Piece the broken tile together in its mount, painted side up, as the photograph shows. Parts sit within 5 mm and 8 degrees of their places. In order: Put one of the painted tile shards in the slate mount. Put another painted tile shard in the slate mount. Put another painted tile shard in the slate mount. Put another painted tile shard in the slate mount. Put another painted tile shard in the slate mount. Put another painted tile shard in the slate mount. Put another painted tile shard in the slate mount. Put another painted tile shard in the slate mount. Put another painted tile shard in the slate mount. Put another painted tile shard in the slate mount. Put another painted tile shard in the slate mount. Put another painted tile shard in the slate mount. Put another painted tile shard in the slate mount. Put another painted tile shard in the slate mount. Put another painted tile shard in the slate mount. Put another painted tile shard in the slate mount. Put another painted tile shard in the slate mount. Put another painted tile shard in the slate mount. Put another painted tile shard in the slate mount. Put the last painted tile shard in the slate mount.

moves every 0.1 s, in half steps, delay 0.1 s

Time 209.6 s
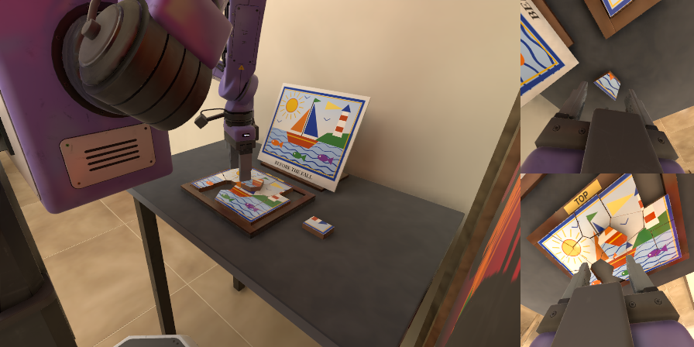C526 R486581413500600500548500412067e497456366 L480587476500600500400500497070e401503477

R532506492500456500500
R522508495500468500500
R513508499500480500500
R506508499
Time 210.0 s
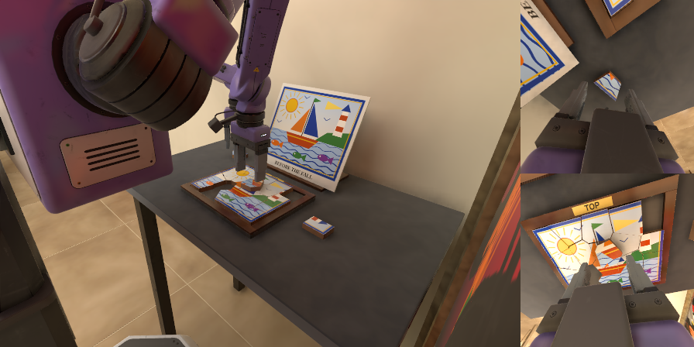C526 R491582411500600500569500427067e504458364 L480587476500600500400500497070e401503477

R502512499
R502518499
R500522500
R500522500500500500500
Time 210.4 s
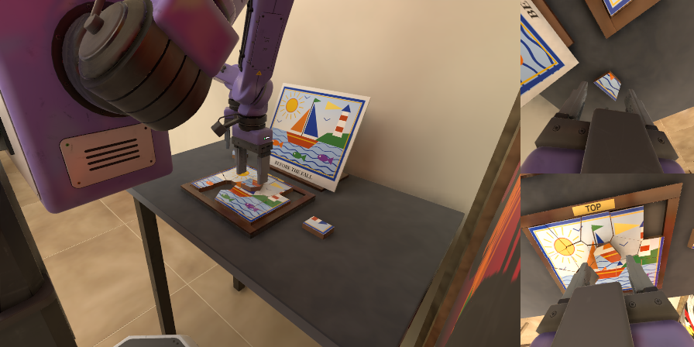C526 R492584411500600500571500429067e504460365 L480587476500600500400500497070e401503477

R500520500
R500518500
R500512500
R500508500500500500477
